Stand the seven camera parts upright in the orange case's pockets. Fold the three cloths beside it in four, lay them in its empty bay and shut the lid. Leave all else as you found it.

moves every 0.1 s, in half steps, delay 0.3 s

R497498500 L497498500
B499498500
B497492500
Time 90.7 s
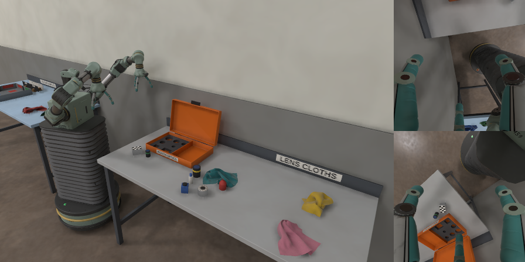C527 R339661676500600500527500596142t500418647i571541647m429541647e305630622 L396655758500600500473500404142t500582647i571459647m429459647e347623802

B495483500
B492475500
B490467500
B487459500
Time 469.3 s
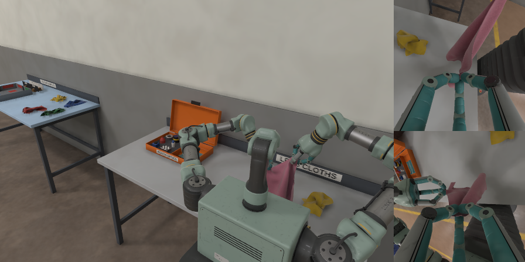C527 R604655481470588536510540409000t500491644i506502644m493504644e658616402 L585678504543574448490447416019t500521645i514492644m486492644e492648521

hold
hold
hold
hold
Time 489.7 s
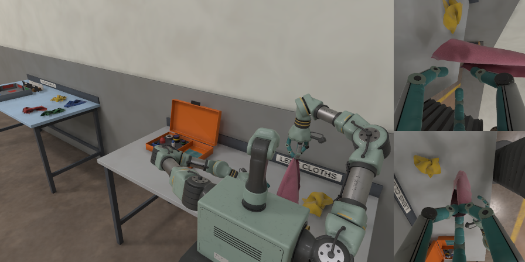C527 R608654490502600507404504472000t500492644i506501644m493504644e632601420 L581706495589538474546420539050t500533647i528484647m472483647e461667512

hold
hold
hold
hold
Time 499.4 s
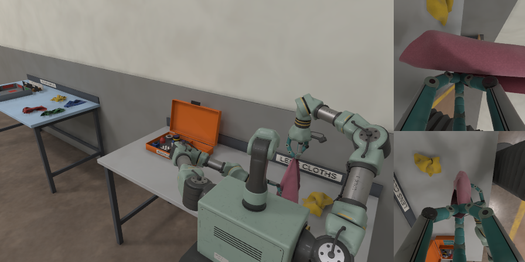C527 R608654490502600507405504470000t500492644i506501644m493504644e632601420 L599708486587537467548420535000t500509644i507498643m494496643e482666519

R515500504502506501500 L493488499508508506500
R519500505502508501500 L489488501509510507500
R523500503502510501500 L489486504511512509500
R526502503503512500500 L487482507512514510500
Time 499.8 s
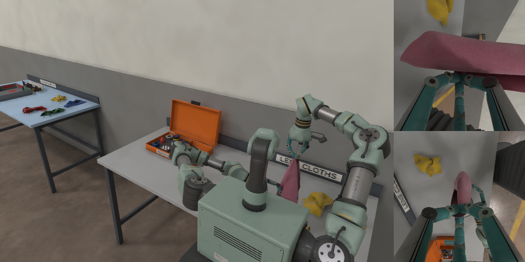C527 R609654490502600507404504471000t500492644i506501644m493504644e632601420 L598708486586540467550420533000t500509644i507498643m494496643e481666519

R527502501503514500500 L484480510514516511500
R531504499504514501500 L482478513516518512500
R532504498503516502500 L481476521517518514500
R534506496503516502500 L482474526519520515500
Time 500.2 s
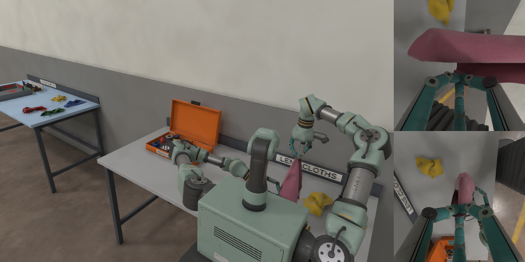C527 R613654492502600508403504477000t500492644i506501644m493504644e633602420 L596706488581547464556421524000t500509644i507498643m494497643e480663519

R533506493503516502500 L483470530519520515500
R534508489503518502500 L483470535520522516500m515508490
R532508485503518502500 L486468540520524516500
R531510481503520502500 L488466544522524517500t500489494
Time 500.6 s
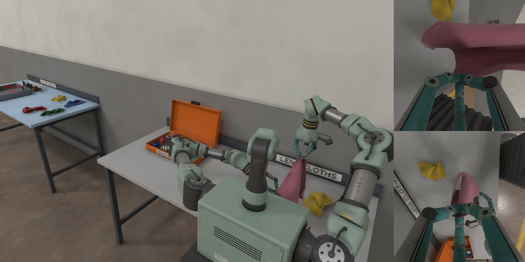C527 R618656492502600509401503486000t500492644i506501644m493504644e636604419 L593703492573556461564424510000t500509644i507498643m494497643e480659519

R526512477503520502500 L491464549523524519500
R523512475503520502500 L494462552523524519500
R517514473504520501500 L499460556523524519500
R514516470503520502500 L505458558523524519500
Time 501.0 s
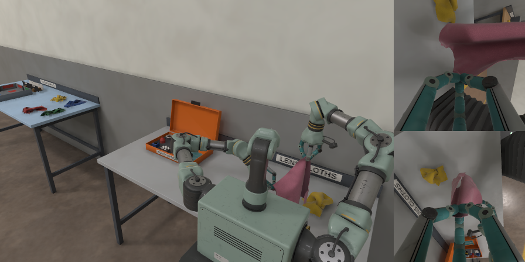C527 R623657490501599510400502496000t500492644i506501644m493504644e641605416 L590698499562567459571430493000t500509644i507498643m494497643e483653520

R508518471503520502500 L511456560523524519500
R504520470503520502500 L517456559523526519500
R498520470503520502500 L522456559523526519500
R492520471503520502500 L528454555523524519500
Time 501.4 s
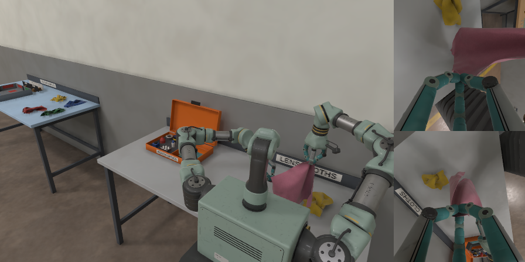C527 R625660486501599512400501507000t500492644i506501644m493504644e645606412 L590693509550577461575439476000t500509644i507498643m494497643e491646520

R488520473503520502500 L530454552525524517500
R484520475503520502500 L533454549523522516500
R479520478503518502500 L536456544523522516500
R477520481503518502500 L537458540520520516500
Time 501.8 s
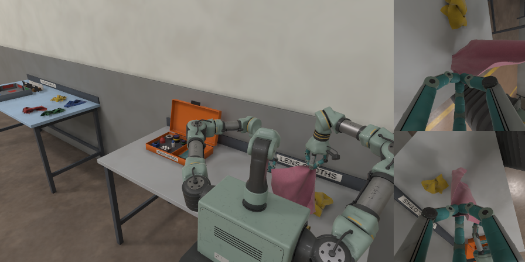C527 R625664482502599514402499518000t500492644i506501644m493504644e649607408 L593687518537586465576450458000t500509644i507498643m494497643e504637519

R476520486503516502500 L538460536520520516500
R475520490503516502500 L537462530519518515500
R475518493503514502500 L537464524518518512500
R475516496503514502500 L535466520517516511500
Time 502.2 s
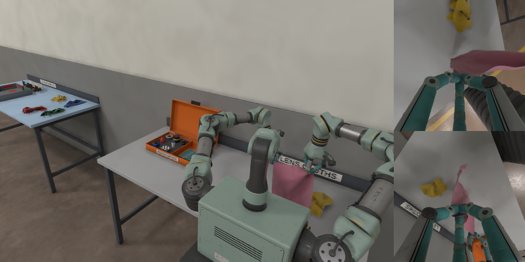C527 R621667480502599515404498527000t500492644i506501644m493504644e650609407 L599681526525592471574462445000t500509644i507498643m494497643e518629516

R477514497502512501500 L533470516514514511500
R478512498502510501500 L528472512512512510500
R480510499502508501500 L524478509511510509500
R484508500502508501500 L519480505511510506500
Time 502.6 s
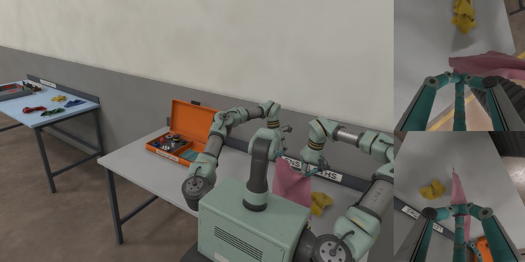C527 R618670479502599516406496535000t500492644i506501644m493504644e651610408 L604676530517596477571472435000t500509644i507498643m494497643e532625510

R487504500 L513486503
R490502500e494498508 L508490499
L504494498503502502500
L500496497
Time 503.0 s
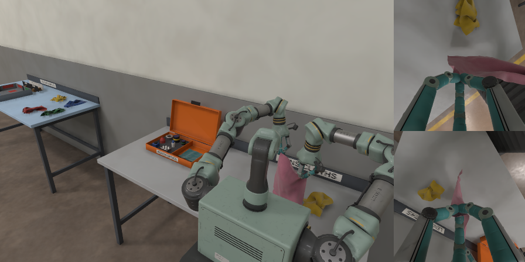C527 R615672480502599517408495538000t500492644i506501644m493504644e650611410 L608673532512598482568478430000t500509644i507498643m494497643e541623505

hold
hold
L497498495
hold
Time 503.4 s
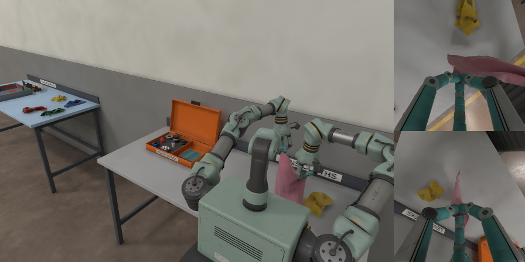C527 R615672480502599517408495539000t500492644i506501644m493504644e650610410 L609672532511598482568480429000t500509644i507498643m494497643e543623504

hold
hold
L495498496
L493498497
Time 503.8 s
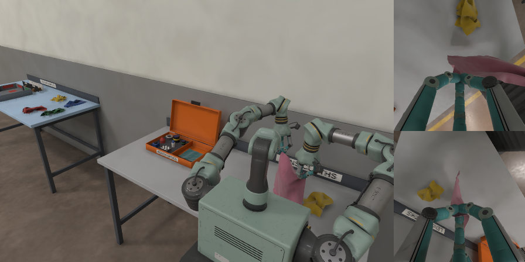C527 R615672480502599517408495539000t500492644i506501644m493504644e650610410 L609672532511598483568480429000t500509644i507498643m494497643e543623504

R498498499
hold
L495498496
hold
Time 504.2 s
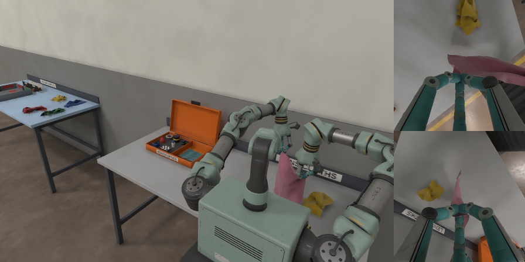C527 R615672480502599517408495539000t500492644i506501644m493504644e650610410 L608672533511598483568480429000t500509644i507498643m494497643e543623504

hold
hold
hold
R498498496501502498500
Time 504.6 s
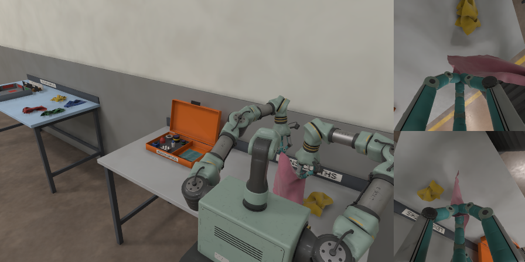C527 R615672480502599517408495539000t500492644i506501644m493504644e649610410 L608672533511598483568480429000t500509644i507498643m494497643e543623504

hold
hold
R498506499500500500500 L497508495
R498516499 L497518495
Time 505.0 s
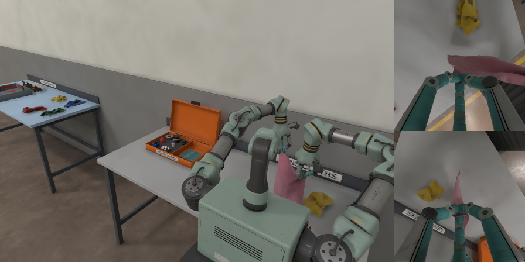C527 R615672480503598517408496539000t500492644i506501644m493504644e649610410 L608672533511598483568480429000t500509644i507498643m494497643e543623504

R498530499 L495532496
R497542498 L495542496
R493548497 L491548495
R487548494 L485548496
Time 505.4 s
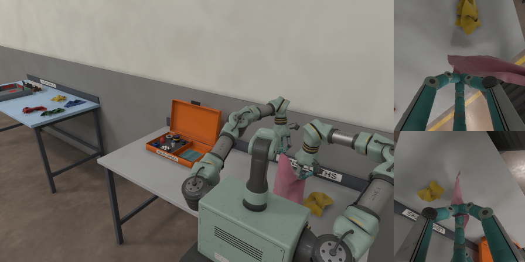C527 R614674480503598517408496539000t500492644i506501644m493504644e650610410 L608674533511598483568480429000t500509644i507498643m494497643e542624504

R477544494 L475544496
R469540493 L467540494
R462536493 L461536492
R459534493 L456534491
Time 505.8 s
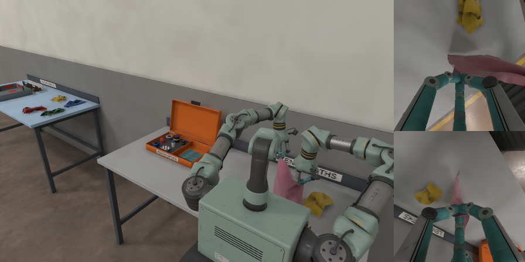C527 R613682480503599517408496539000t500492644i506501644m493504644e651615412 L607682533510598483568480429000t500509644i507498643m494497643e538627508

R457532493 L455532492
R455532492 L455532492
R455532492 L455532492
R453534491 L453532491
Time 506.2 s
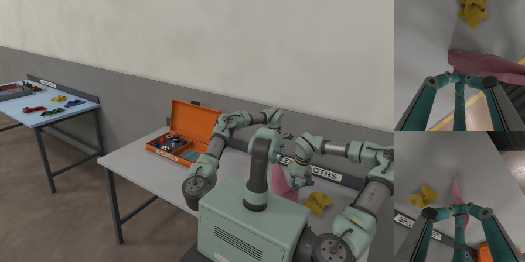C527 R607688479503598517408496539000t500492644i506501644m493504644e650618416 L601688532511598483568480429000t500509644i507498643m494497643e530629512

R452534493 L452532490
R452534493 L451534491
R452534493 L451534491e454514512
R451534491 L451534491e457514512
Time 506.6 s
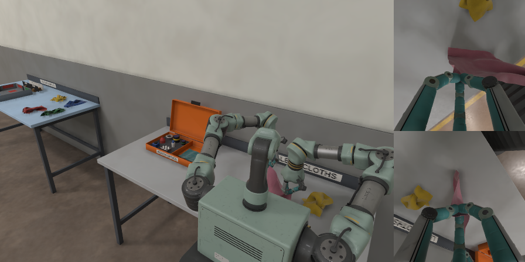C527 R600694478503599517408496539000t500492644i506501644m493504644e647620420 L594694531511598483568480429000t500509644i507498643m494497643e521631516

R452534490 L451534491e458514510
R452532490 L451532491
R453532491 L452532490
R452530493 L453530491
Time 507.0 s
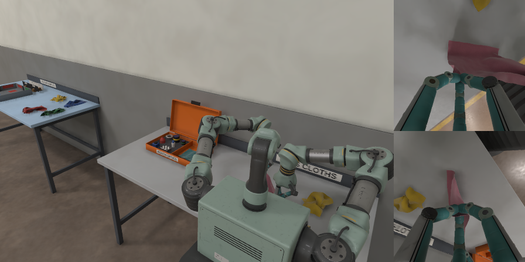C527 R592699478503599517408496539000t500492644i506501644m493504644e644623425 L586700530511598483568480429000t500509644i507498643m494497643e513633518

R453530491 L453528491
R453528491 L453528491
R453528491 L453526491
R455526492 L455526492
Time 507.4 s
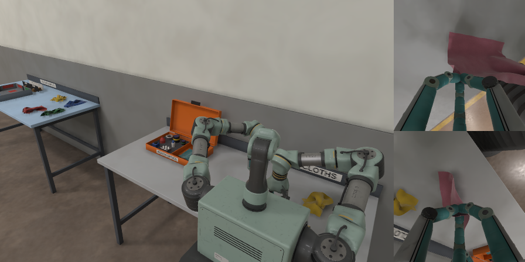C527 R586704477503598517408496539000t500492644i506501644m493504644e641626429 L580704529511598483568480429000t500509644i507498643m494497643e507635519

R453526491 L455526492
R453526491 L453526491
R453526491 L453526491
R453526491 L453526491
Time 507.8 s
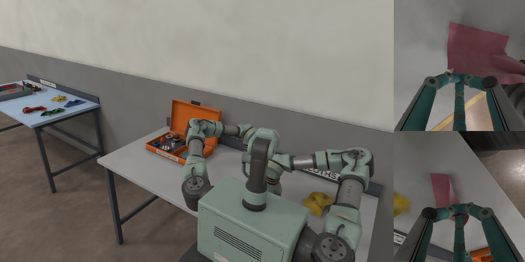C527 R578709476503599517408496539000t500492644i506501644m493504644e635629435 L571709529511598483568480429000t500509644i507498643m494497643e498638520

R453526491 L453526491
R455526492 L455524492
R462522493 L461520492
R469518493 L467516494
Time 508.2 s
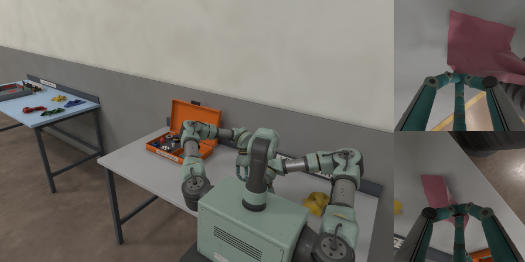C527 R571714475503599517408496539000t500492644i506501644m493504644e630633439 L564714528511598483568480429000t500509644i507498643m494497643e491640520

R479510494 L479510494
hold
hold
hold
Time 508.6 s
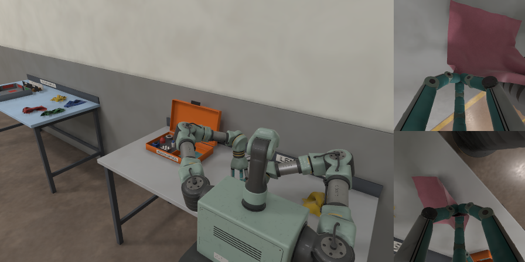C527 R565717474503599517408496539000t500492644i506501644m493504644e626635442 L559717527511598483568480429000t500509644i507498643m494497643e486642519

hold
R500498497
hold
L503496500
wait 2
L502496497
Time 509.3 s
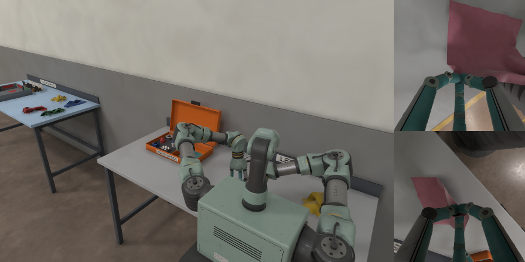C527 R565717474503599517408496539000t500492644i506501644m493504644e625636443 L558718527511598483568480429000t500509644i507498643m494497643e486642519

hold
hold
hold
R510502497 L510500497
R520506498500500503500 L518504499
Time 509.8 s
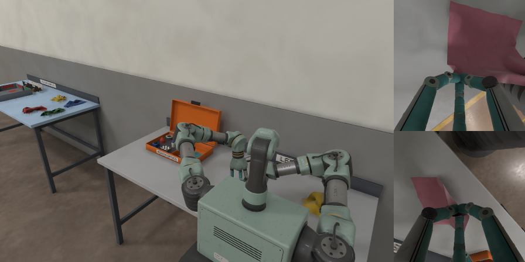C527 R565717474503599517408496539000t500492644i506501644m493504644e625636443 L559718527511598483568480429000t500509644i507498643m494497643e486642519

R534510499 L533510501500500503500
R544514502e538510482 L543514504
R550516502500500503500e539514480 L550516502499500504500
R552520503499500504500e544516477 L552518503499500504500
R550522502499500504500 L549520503499500504500
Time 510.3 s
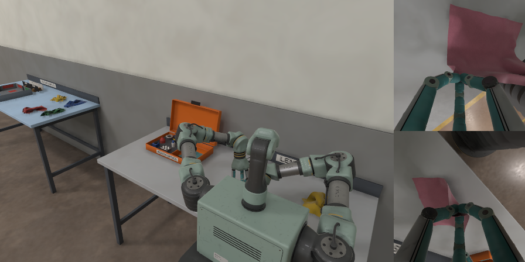C527 R569719475502599517408495539000t500492644i506501644m493504644e629637441 L563719528510598482568481429000t500509644i507498643m494497643e491643520

R547524502501500506500 L547524502501500506500
R546524501501500506500 L546524503501500506500
R543526501501500506500 L544526502501500506500
R543526501499500507500 L542526502501500506500
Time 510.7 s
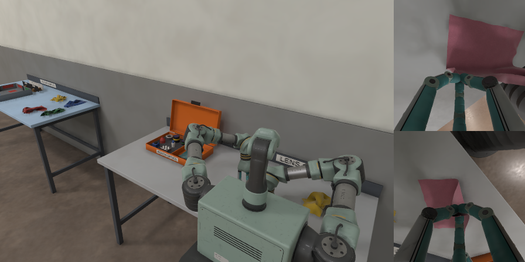C527 R576722475500599516408493539000t500492644i506501644m493504644e634638438 L569722529508598482568482429000t500509644i507498643m494497643e498644521

R543528501 L540526501501500506500
R540528501499500507500 L540528501501500506500
R540530501499500507500 L540528501499500507500
R538528500499502507500 L537528502
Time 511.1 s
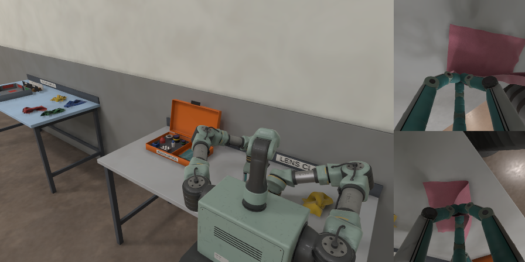C527 R583727476496599516409490539000t500492644i506501644m493504644e642643434 L577727530504598482569484430000t500509644i507498643m494497643e510647520

R537526499 L534526502499500507500
R534524499501500506500 L533524501
R530522501501500506500 L530522501501500506500
R528522500499500507500 L528520500501500506500
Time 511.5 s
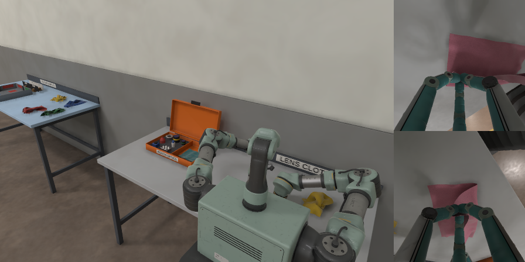C527 R589732477492598516409487540000t500492644i506501644m493504644e647648430 L583732531501598481570486430000t500509644i507498643m494497643e519651519

R528522500499500507500 L530520501499500507500
R528522500499500507500 L530522501499500507500
R531522499499502507500 L530522501499502507500
R527520498 L527520501501502506500
